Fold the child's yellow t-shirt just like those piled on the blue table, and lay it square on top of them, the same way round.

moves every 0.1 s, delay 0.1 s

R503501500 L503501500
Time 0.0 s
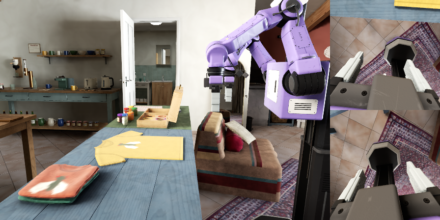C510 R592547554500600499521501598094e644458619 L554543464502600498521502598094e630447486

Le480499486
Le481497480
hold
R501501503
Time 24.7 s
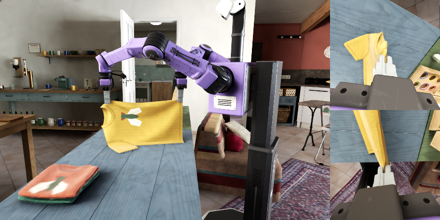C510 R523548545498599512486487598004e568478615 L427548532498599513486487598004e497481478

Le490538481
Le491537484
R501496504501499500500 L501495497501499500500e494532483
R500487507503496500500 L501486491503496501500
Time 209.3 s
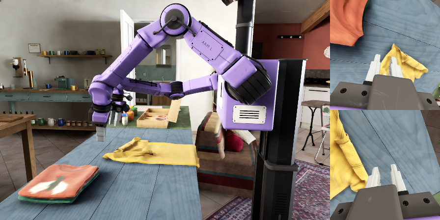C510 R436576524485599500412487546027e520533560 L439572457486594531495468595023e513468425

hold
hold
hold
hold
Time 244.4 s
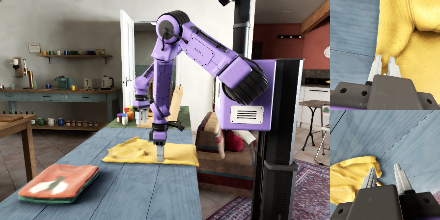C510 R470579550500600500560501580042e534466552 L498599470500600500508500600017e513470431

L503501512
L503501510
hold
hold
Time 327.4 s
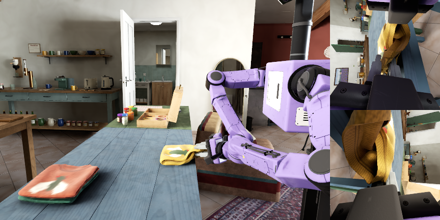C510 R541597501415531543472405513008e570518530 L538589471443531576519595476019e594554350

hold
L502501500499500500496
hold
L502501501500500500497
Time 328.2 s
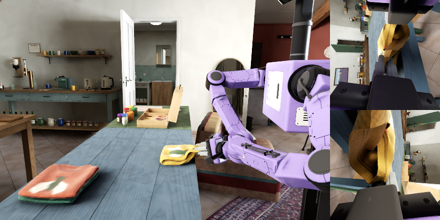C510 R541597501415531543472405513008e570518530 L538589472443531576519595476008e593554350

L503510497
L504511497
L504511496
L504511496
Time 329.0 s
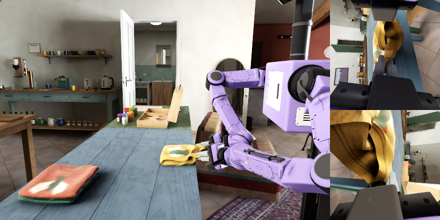C510 R541597501415531543472405513008e570518530 L539595470442531576518595475008e597556350

hold
L502506498
L502503499
hold
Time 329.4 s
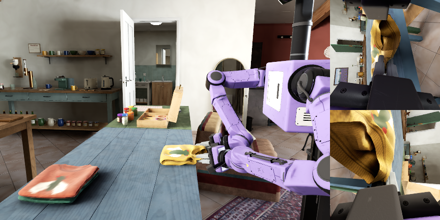C510 R541597501415531543472405513008e570518530 L539597469442531576518595475008e598557350

hold
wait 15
R503499501 L502499499
R503497502 L503497498
R504494502 L504495497
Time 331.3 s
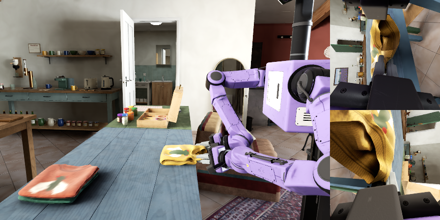C510 R541597501415531543472405513008e570518530 L540597469442531576518595475008e599557350

R504492503 L505493497
R505491503 L506492496
R505490504 L506491496
R505491504 L506491496
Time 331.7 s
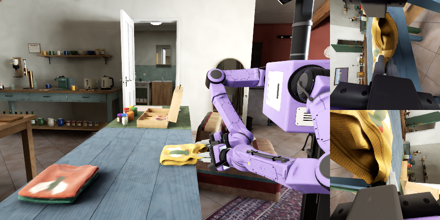C510 R542595502415531543472405513008e570516531 L541595468442531576518595475008e599555349

R505491504e501495511 L505492496500500500500
R504492503e501496509 L505492496
R504493503 L504494496
L504496498
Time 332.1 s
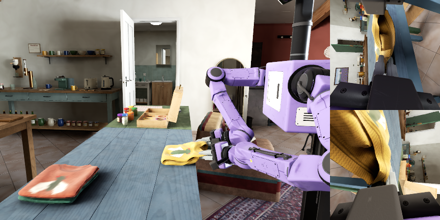C510 R542592503415531543472405513008e570514533 L542592466442531576519595475008e599553347

L503498499
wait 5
R503500501
hold
hold
hold
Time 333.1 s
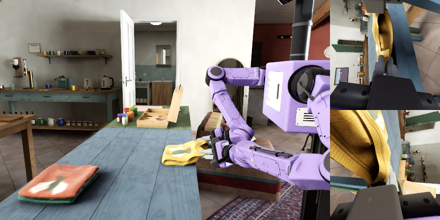C510 R543591503415531543472405513008e570512533 L542591466443531576519595476008e599552346

R500497501500500499500 L500499500500500499500
R498495501 L497496500
R496492501499500498500 L495493500499500498500
R494490501499500497500 L493490501499500497500
R492489501499501497500 L492489501499500496500
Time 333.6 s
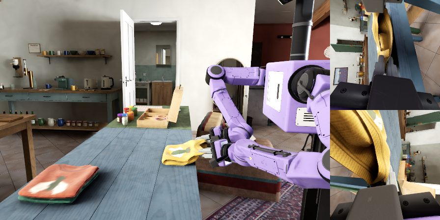C510 R541589504416532543471405513008e571511534 L541589466443532576520595475008e597551346

R491487502500501496500 L490487502500500496500
R490486502500500496500e504489519 L490486501500500496500
R489485502500500496500e505491520 L489485501499500495500
R488484502499500495500 L488484501499500495500
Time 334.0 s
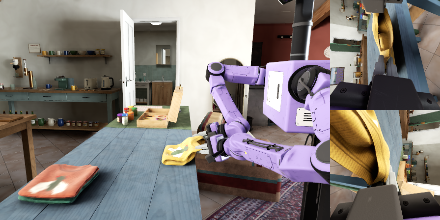C510 R538585504417536543467407514008e571507538 L538585466444534576524594475008e593548346

R487483501499500495500 L487483502499500494500
R486481502499500494500 L486482501499500494500
R485480501500500494500 L485481501499500494500
R485480502500500493500 L484480501499500493500
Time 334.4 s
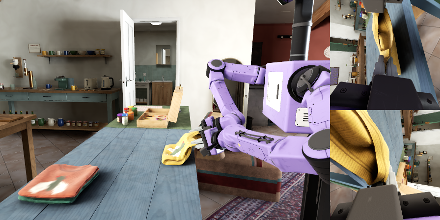C510 R533580505420541543461409515008e573503544 L533580467447538575530592475008e589543346

R484480502499500493500 L484480502499500493500
R483480502499500492500 L483480502499500492500
R483480502499500492500 L482480502499500492500
R482480502499500492500e508493519 L482480502499500491500
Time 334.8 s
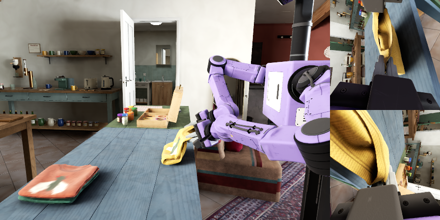C510 R528574505423548543454412515008e576498548 L527574467450543575537589474008e584538346

R482480502499500491500e507496517 L482479502499500491500
R482479502499500491500e507497517 L483479502499500491500
R483479502499499491500 L483478502499500491500
R483478502499500491500 L483478502499500491500
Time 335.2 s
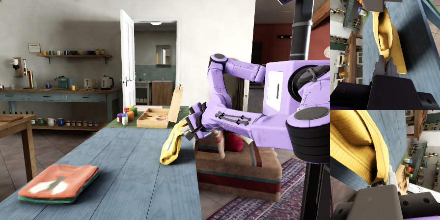C510 R522568505428555542446417516008e578495553 L521567468454548575545585473008e579533348

R484478502499500492500 L484478502499500491500
R485478502499500492500 L485477502499500492500
R486478502499500492500 L486477502499500492500
R487478502499500492500 L487477502499500492500
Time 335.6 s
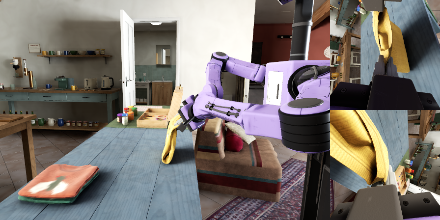C510 R517561506433562542439423517008e580492555 L516560468458553574553580472008e575529350

R488478502499500492500e501501503 L488477502499500492500
R488479502499500493500 L488478502500500492500
R489479501499500493500 L489479502500500493500
R490481501499500494500 L490480502500500494500
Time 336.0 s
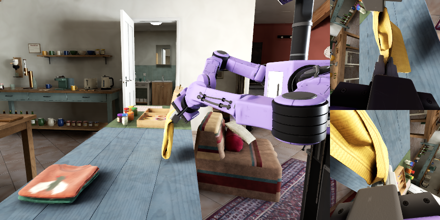C510 R512554506439567541433428517008e581491556 L511553469463556574559576472008e572526352

R491481501499500494500 L491481502499500494500
R492482501500500495500 L492482501499500494500
R493483501500500495500 L493483501499500495500
R494485501500500495500 L493484501499500495500
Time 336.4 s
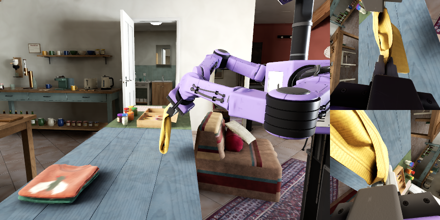C510 R509548507443571541428433518008e582489556 L508548469467559574564571472008e569524354

R495486501499500496500 L494485501500500496500
R496487501499500496500 L496487501500500496500
R497489501e496506498 L497489501500500497500e490502510
R498493501500500498500e496507498 L499493501
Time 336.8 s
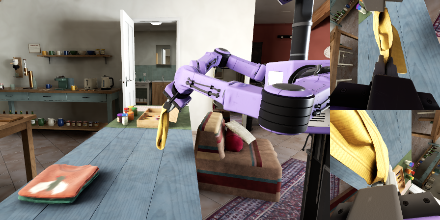C510 R507544507446574540425436518008e582487555 L506543469470561574567568472008e567522356

hold
R501499501 L500499500
hold
hold
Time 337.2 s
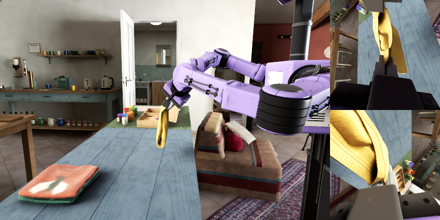C510 R506543507447575540424437518008e582488555 L505542469470561574568568471008e566522357

L502500500
hold
hold
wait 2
B505500505
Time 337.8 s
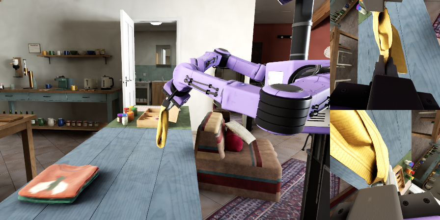C510 R506543507447575540424437518008e582487555 L505541469470561574568568471008e566522357

B515500514
B528501526
R497503499 B540501537
L496503500 B551502546
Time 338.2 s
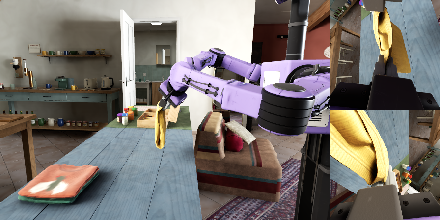C510 R498542501445574538424436514008e573488554 L499541463466561572569568475008e564522355

R497503501500500499500 L498502501 B559503553
B565503559
R501501501 B568504561
R502500498500499500500 B569504563
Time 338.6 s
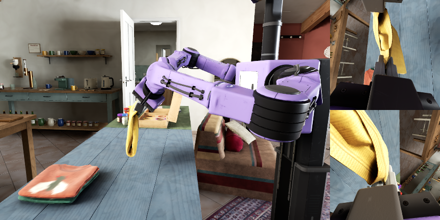C510 R468543481441575529422437503008e538488544 L475541444456561566572568485007e558522347

L503500496 B568504563
B564504558
R503499501 B559503553
R502499503 B550502544
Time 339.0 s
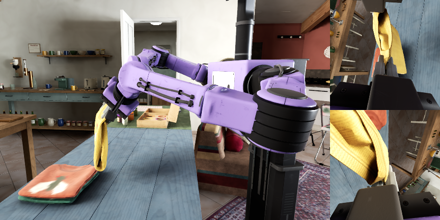C510 R442543450436575517423437488008e498488526 L455542415445561557574568499007e553522335

B540502535
B528501526
R498502500 B516501514
R503498502 L503498502
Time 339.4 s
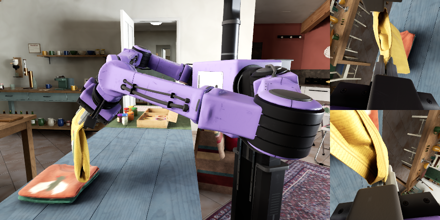C510 R428544434435575512424438481008e474489511 L444542400441561552574567505007e549523329

hold
hold
hold
L497502498
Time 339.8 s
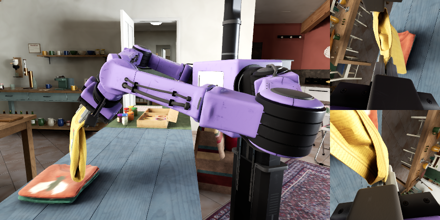C510 R429542435435575511425437481008e473489511 L445541401440561552573568505007e548523328

hold
hold
hold
hold
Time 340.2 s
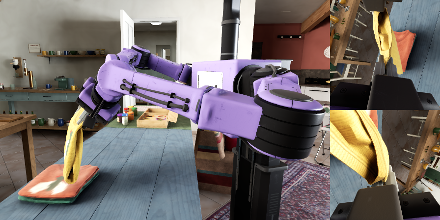C510 R428543434435575511425437481008e473489511 L445541400440561552573568506007e548523328

hold
hold
B500500500
hold
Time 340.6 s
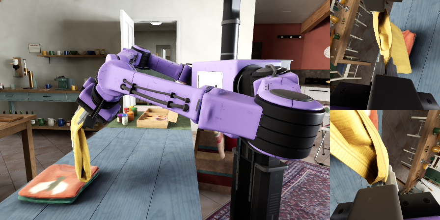C510 R428543434435575511425437481008e473489510 L445542400440561552574568506007e548523328

hold
hold
hold
hold
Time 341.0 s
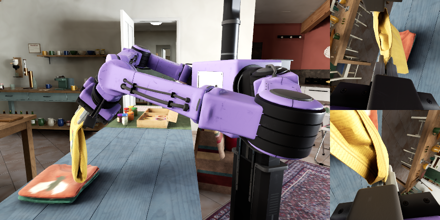C510 R428543434435575511425437481008e473489510 L445541400440561552574568506007e548523328

hold
hold
hold
hold
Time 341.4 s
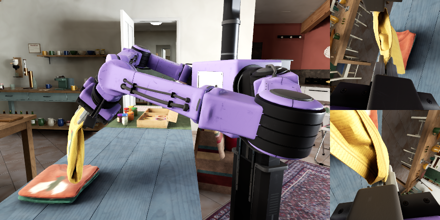C510 R428543434435575511425437481008e473489510 L445541400440561552573568506007e548523328

hold
hold
hold
hold
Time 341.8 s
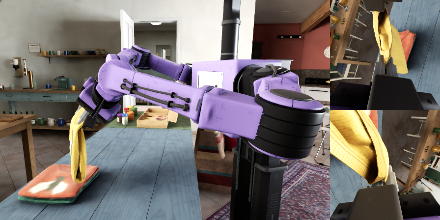C510 R428543434435575511425437481008e473489510 L445541400440561552573568506007e548523328

hold
hold
hold
hold
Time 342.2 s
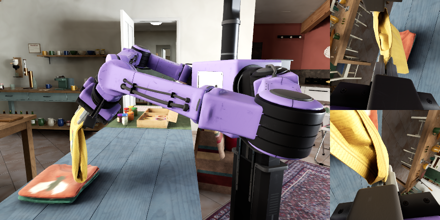C510 R428543434435575511425437481008e473489510 L445541400440561552574568506007e548523328

hold
hold
hold
hold
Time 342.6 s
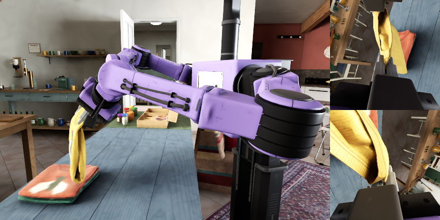C510 R428543434435575511425437481008e473489510 L445541400440561552573568506007e548523328

hold
hold
R498500499500499500500 L500499500500499500500
R496500497501498500500 L499499500500498500500
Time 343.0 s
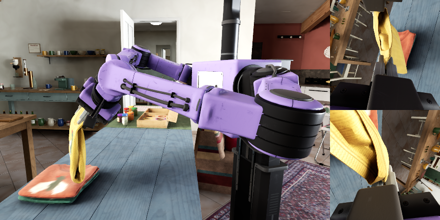C510 R428543434435575511425437481008e473489510 L445541400440561552573568506007e548523328

R494500496501496500500 L499499499500496500500
R493500495501495500500 L498499499500495500500
R491500494500493500500 L498500498500494500500
R490500494500493500500 L498500498500493500500
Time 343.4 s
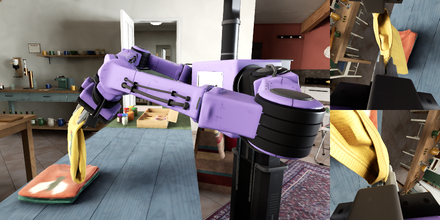C510 R427543433434575509425437477008e472490510 L444541400438561549573568508007e548522328

R488500493500492500500 L497500498500492500500
R487500492500491501500 L497500497500491500500
R486499490500490501500 L496500497500490500500
R485499490500490501500e496512502 L497500497500490500500
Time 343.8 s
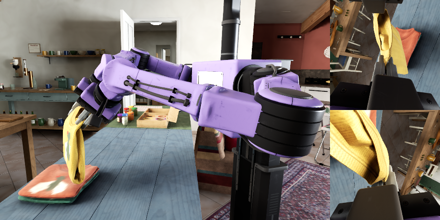C510 R423543430434575504427437471008e472492511 L443541399434561544572568514007e548522328

R485499489500489500500 L496500497500489500500
R484500488500489500500 L496500496500489500500
R483500487500488500500 L495500496500488500500
R483500486500487500500 L495499496500488500500
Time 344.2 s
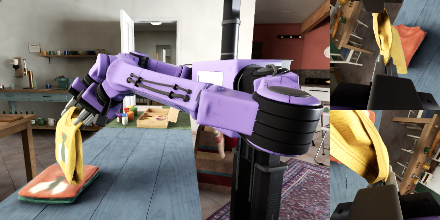C510 R418543427434575497431437463008e471495511 L442542398430561536570568522007e547522329

R483499485500487500500 L495499496500487500500
R483499484500486500500 L495499497500486500500
R482500484500486500500 L494500497500486500500
R482499483499486501500e497513496 L494500497500486500500
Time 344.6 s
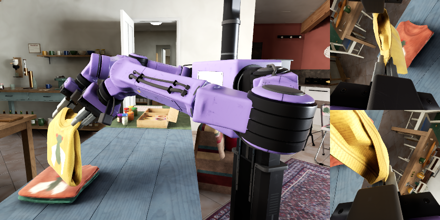C510 R413543422435575488436438454008e470497510 L441541397425561527567567532007e546521329

R482500482499486501500 L493499496500486500500
R483500481499486501500 L494499496500486500500
R483500481500485500500 L494500496500485500500
R484500481500485500500 L494501496500485500500
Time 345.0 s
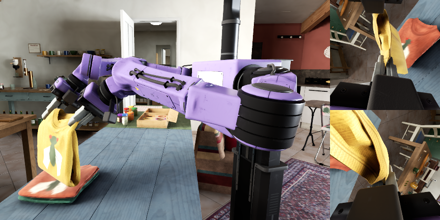C510 R408543416438575478444437446008e469501509 L438541396422561515561567541007e543520331

R484500481500485500500 L493501497500485500500
R485501481499486501500 L493501496500486500500
R485501481500486501500 L493501497500486500500
R486502481500487501500 L493502496500486500500
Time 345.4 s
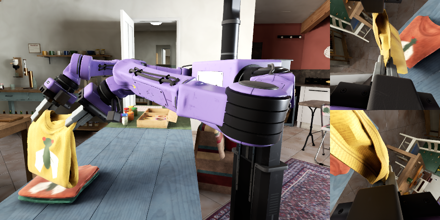C510 R403543411442575469453438438008e469504505 L436542394421561504554567550007e538520333

R487503480500487500500 L494503497500487500500
R488503481499487500500 L494503497500487500500
R488504481499487500500e503514482 L494504497500488500500
R489504482499488501500 L493504497500488500500
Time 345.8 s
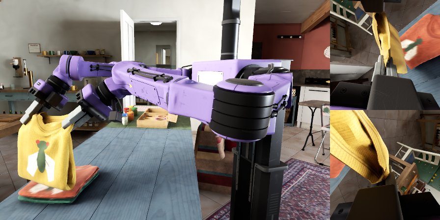C510 R399544405447575461461438432008e470506500 L434543393421561493547567557007e534519335

R489504483500489501500 L494505497500488500500e487503510
R491505484500489501500 L494505497500489500500e487506511
R492504485500490500500 L495504497500490500500e489507509
R493505486500491500500 L495504498500491500500e489508510
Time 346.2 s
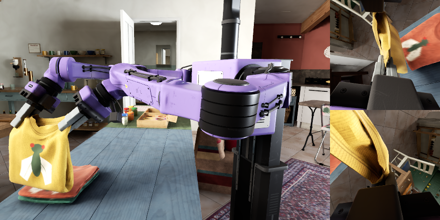C510 R396546399452575455470438428008e471510493 L432544392423561483540567562007e530519338

R493504487500492500500 L495504497500491500500e490507509
R494503488500492501500 L495503498500492500500e491508509
R494503489500493501500 L496504498500493501500e492506508
R495503490500494501500 L497503498500493500500e493506507
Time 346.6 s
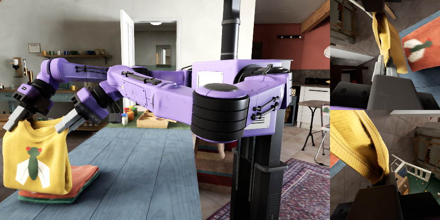C510 R394547395456575451477438425008e474512485 L431545392425562477534567566007e527521341

R496502491500495501500 L497503499500494500500
R497502493500496500500 L498502498500495500500e495509506
Re513498479
R500501498
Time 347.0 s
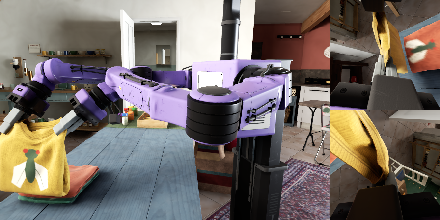C510 R392548393459575448481438424008e478512476 L430546391426562472530567568007e525523343

R501501499500499501500
hold
hold
hold
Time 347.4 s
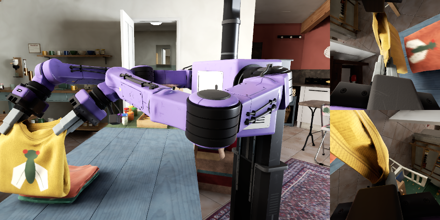C510 R392548392459575448482438424008e480512474 L430546391426561472530567568007e525524344

R500500500
hold
hold
L499499501
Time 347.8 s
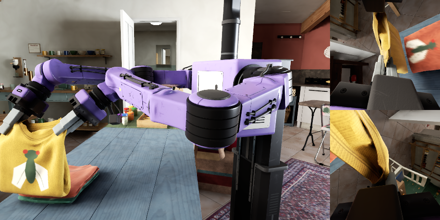C510 R392548392459575448482437424008e479512474 L430546391426561472530567568007e525524344

L499499500
hold
hold
L500499500
hold
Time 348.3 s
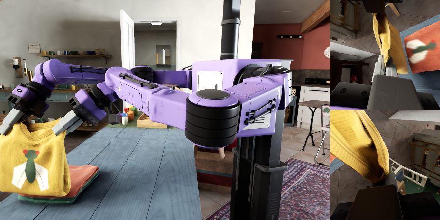C510 R392548392459575448482437424008e479512474 L429546391426561472530567568007e525524344

hold
hold
hold
hold
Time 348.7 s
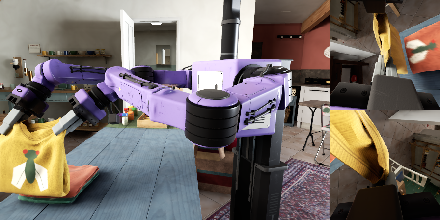C510 R392548392459575448482437424008e479512474 L429546391426561472530567568007e524524344

hold
R501501502499500500500 L502502503499500501500
R502503504 L504504506499499501500e498506503
R503506507498499500500 L505507508e497509505
